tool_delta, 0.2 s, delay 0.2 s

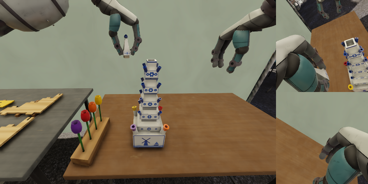R 324 100 406, 0 100 1, 0 -1 100, 49, tips 21 23 153, 29 93 154, 6 93 154. L -46 54 451, 0 100 -4, -95 -1 -30, 24, tips 22 -37 152, 29 -81 154, 5 -81 154. Head 10 28. Camera 1244, 0 47 88, 100 0 0

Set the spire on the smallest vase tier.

R500500500500500500501t500500500i500500500m500500500 L582457465499502531485t502479494i501513496m500506497 E500500
